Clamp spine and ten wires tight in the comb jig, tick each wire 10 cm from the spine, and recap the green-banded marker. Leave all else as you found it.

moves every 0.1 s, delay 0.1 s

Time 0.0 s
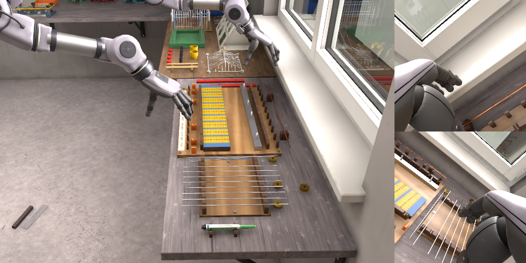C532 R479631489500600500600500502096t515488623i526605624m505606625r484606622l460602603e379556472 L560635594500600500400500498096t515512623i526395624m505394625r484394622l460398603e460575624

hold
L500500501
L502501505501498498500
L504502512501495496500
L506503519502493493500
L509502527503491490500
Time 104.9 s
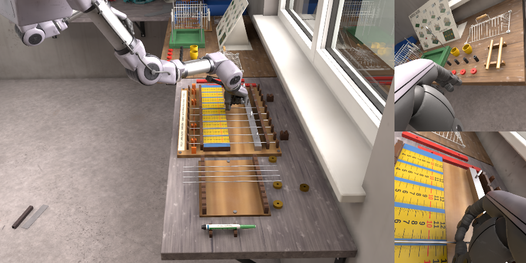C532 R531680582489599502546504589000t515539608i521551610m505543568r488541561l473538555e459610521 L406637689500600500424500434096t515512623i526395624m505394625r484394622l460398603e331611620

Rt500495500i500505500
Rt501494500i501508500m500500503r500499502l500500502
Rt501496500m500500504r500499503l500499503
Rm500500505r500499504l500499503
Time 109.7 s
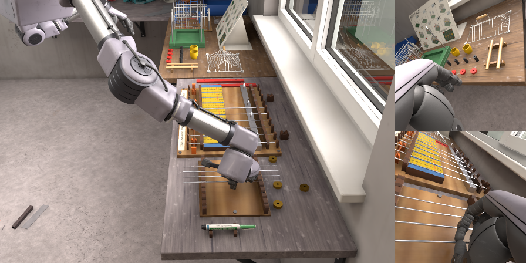C532 R529681470492597522546484587000t516539608i521551610m505543574r489540566l473538559e465584445 L406637689500600500424500434096t515512623i526395624m505394625r484394622l460398603e331611620

R500489500t500502499i500497498r500500499
R500478500t501503498i500495497m500500497r500500497l500500498
R501466501i500496497
R501462508m500500497r500500497l500500497
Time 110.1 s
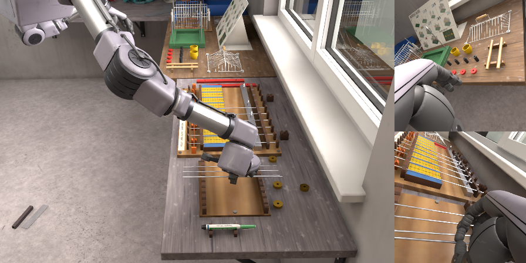C532 R529675470492597522546484587000t516539608i521550610m505543572r489540564l473538558e465579440 L406637689500600500424500434096t515512623i526395624m505394625r484394622l460398603e330611621

R503470529t501505498m500500497r500500497
R506481550501499502500m500500497l500500498
R507489562m500500497r500500497l500500498
R507492564501499501500t501503498i500496498m500500497r500501498
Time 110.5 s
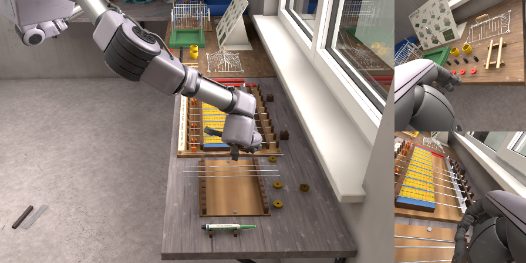C532 R530663484491597522546484587000t516539608i521550610m505543568r489540561l473538556e468566435 L406637689500600500425500434096t515512623i526395624m505394625r484394622l460398603e331611620

R506494563500499501500m500501498l500501498
R506495564499500501500t501504498i500495497m500501498r500501499
R505496564498500500500r500501499
R504497565498500499500l500501499
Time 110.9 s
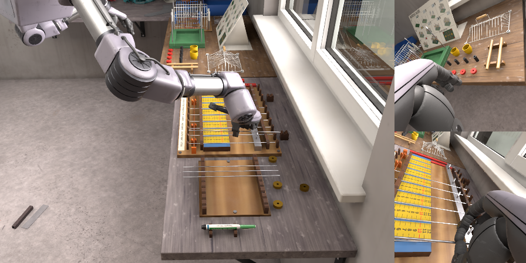C532 R533661512488597522545486588000t516539608i521550610m505544566r488541559l473538553e465581442 L406637689500600500425500434096t515512623i526395624m505394625r484394622l460398603e331611620

R503499564497501499500
R502500562496501499500
R501502563496500499500m500500501
R500503562496500499500r500500501l500500501
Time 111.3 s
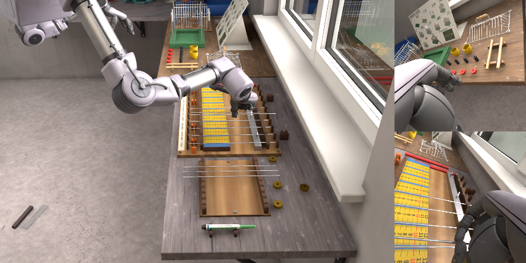C532 R533660540489598518545489588000t516539608i521550610m505544565r488542558l472539553e461603464 L406637689500600500425500434096t515512623i526395624m505394625r484394622l460398603e331611620

R499503563495500499500
R498504564495500498500
R497506564495501498500
R496507563494501498500
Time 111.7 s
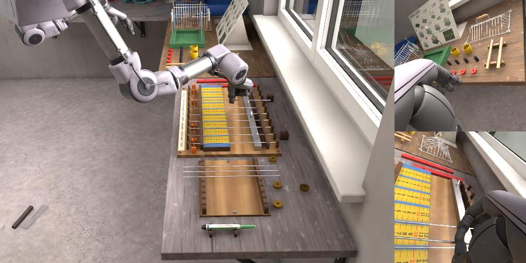C532 R533662568490599511545494589000t516539608i521550610m505544566r488542559l472539554e458613496 L406636689500600500425500434096t515512623i526395624m505394625r484394622l460398603e331611620

R496508562493501498500
R497510556494501498500
R497515538496500498500
R498518516498500499500
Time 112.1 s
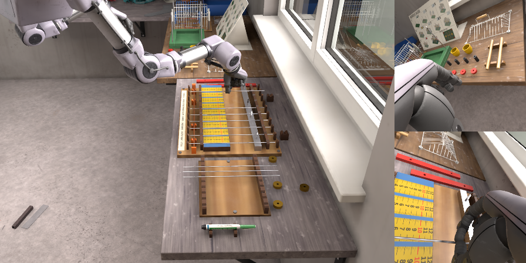C532 R531666593492600503546501589000t516539608i521550610m505544566r488542559l472539554e457610525 L406636689500600500425500434096t515512623i526395624m505394625r484394622l460398603e331611620

R499513503
hold
hold
hold
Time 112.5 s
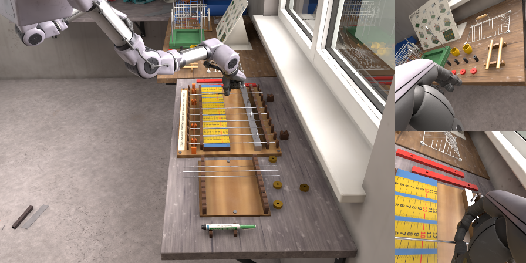C532 R530670595493600502546502589000t516539608i521550610m505544566r488542559l472539554e457608530 L406636689500600500424500434096t515512623i526395624m505394625r484394622l460398603e331611620

hold
R501500499
R502500499
R502500499
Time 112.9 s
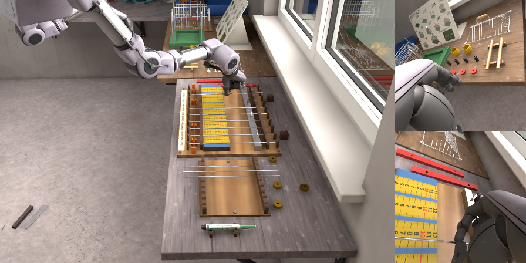C532 R530670595493600502546502589000t516539608i521550610m505544566r488542559l472539554e457608530 L406637689500600500424500434096t515512623i526395624m505394625r484394622l460398603e331611620

R501500499
hold
hold
R500506500500498501500
R501513501500496503500
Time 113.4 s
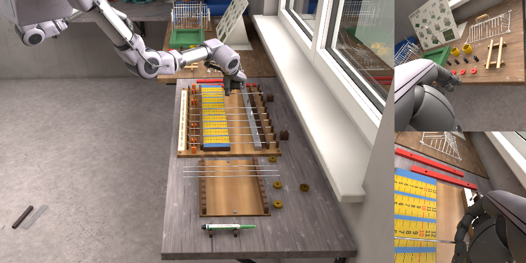C532 R531670594493600502546502589000t516539608i521550610m505544566r488542559l473539554e457608530 L406637689500600500424500434096t515512623i526395624m505394625r484394622l460398603e331611620

R501517501500495503500
R501516501500496503500
R499515500
R500512500
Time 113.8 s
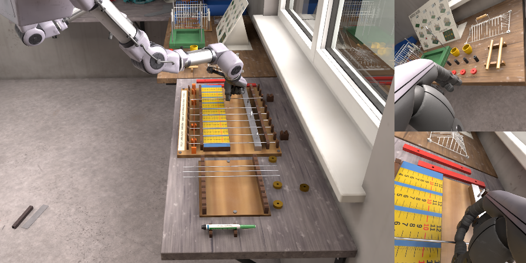C532 R531677595488599501541504591000t516539608i521550610m505544566r488542559l472539554e463604532 L406637689500600500424500434096t515512623i526395624m505394625r484394622l460398603e331611620

R500507500
hold
hold
Rt501503498i500497498m500500501
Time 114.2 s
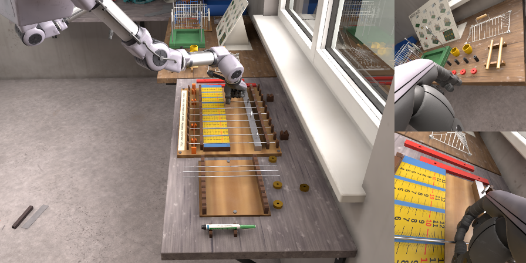C532 R531680595488599501540504591000t516539608i521550610m505544566r488542559l472539554e464603533 L406636689500600500424500434096t515512623i526395624m505394625r484394622l460398603e331611620

Rt500501499i500499499m500500501
Rt500499500i500501500m500500499
Rm500500499
Rt500498500i500501500
Ri500501500
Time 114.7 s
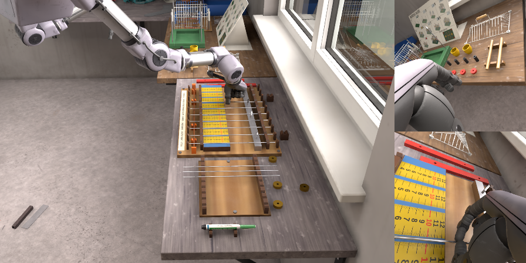C532 R531680595488599501540504591000t515538608i521551610m505544566r488542559l473539554e464603533 L406637689500600500424500434096t515512623i526395624m505394625r484394622l460398603e331611620

Rt500496500i500503500
Rt500494500i501510500m500500503r500499502l500499502
Ri501508500m500499505r500499504l500499504
Rt500498500m500500506r500499505l500499504
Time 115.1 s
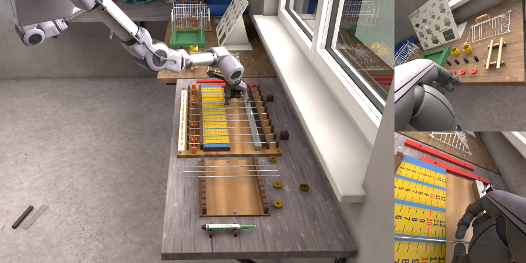C532 R531680595488599501540504591003t515533608i522557610m505544567r488541560l473539555e464603533 L406637689500600500424500434096t515512623i526395624m505394625r484394622l460398603e331611620

Rm500499505r500499504l500499503
Rm500500503r500500503l500499502
R500498500m500500502r500500502
R500490500l500500501
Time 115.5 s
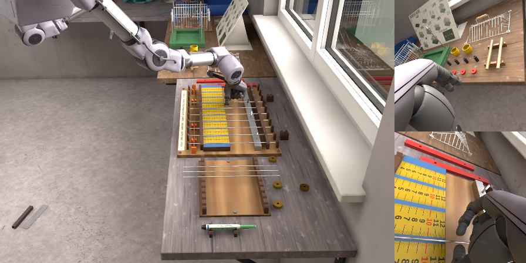C532 R531680595488599501540504591005t515532608i522560610m505543573r489540565l473537559e464603533 L406637689500600500424500434096t515512623i526395624m505394625r484394622l460398603e331611620

R500481498
R501474486502500500500
R502472470503500500500
R503477451505499500500
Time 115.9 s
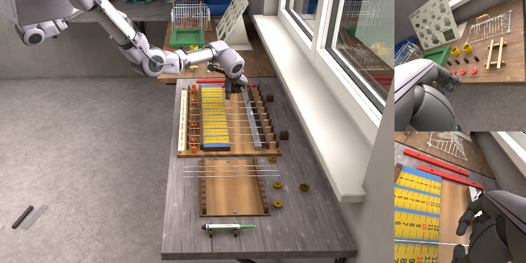C532 R531671591488599503541502591005t515532608i522560610m505544574r489540566l473537559e461606529 L406636689500600500424500434096t515512623i526395624m505394625r484394622l460398603e331611620

R503484441506499500500
R502489436506500500500
R502491435506500500500
R501493434506500500500
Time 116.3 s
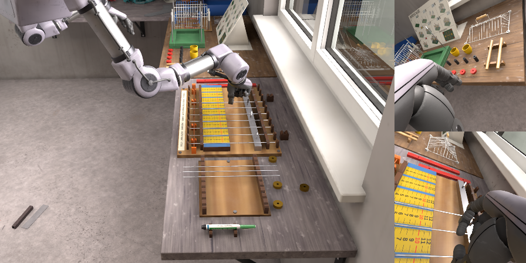C532 R533664566489599511540494591005t515532608i522560610m505544574r489540566l473538559e459613503 L406636689500600500424500434096t515512623i526395624m505394625r484394622l460398603e330611621

R501495434505500501500
R499497435504501501500
R499498435504501500500
R498501435503501500500
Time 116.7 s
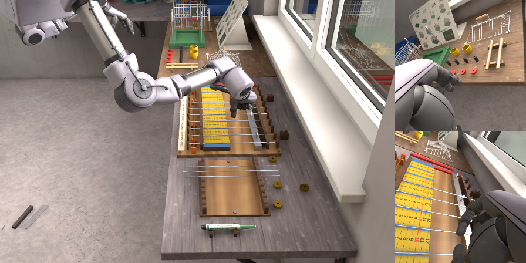C532 R533662538490598518541488590005t515532608i522560610m505544574r489540566l473538559e461606470 L406637689500600500424500434096t515512623i526395624m505394625r484394622l460398603e330611621

R497503435503501500500
R496505435502502500500
R496507435502502500500
R495508438502502500500
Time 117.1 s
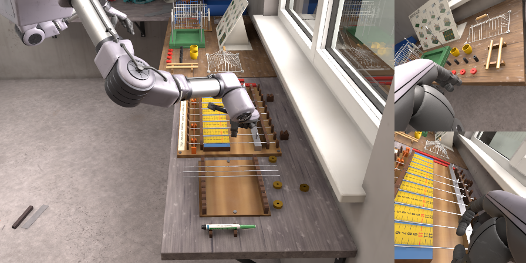C532 R532663509491597521543485589005t515532608i522560610m505544574r489540566l473538559e463587445 L406637689500600500424500434096t515512623i526395624m505394625r484394622l460398603e330611621

R495509440501502500500
R494511442500502500500
R494512449500502500500
R496515465
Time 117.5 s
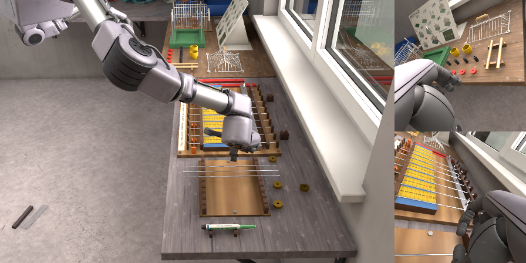C532 R530668483493597522546484587005t515532608i522560610m505544574r489540566l473538559e466572437 L406637689500600500424500434096t515512623i526395624m505394625r484394622l460398603e330611621

R498517483
R498511496500500500500
R499504499
hold
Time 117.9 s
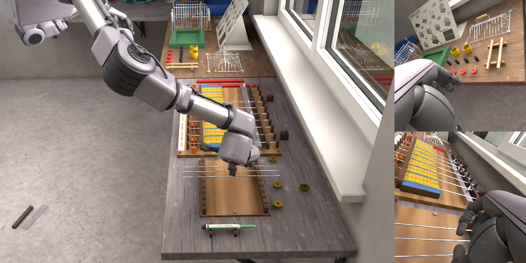C532 R529673476493597523546483587005t515532608i522560610m505544574r489540566l473538559e465576438 L406636689500600500425500434096t515512623i526395624m505394625r484394622l460398603e331611620

hold
hold
R500500501
R500505500
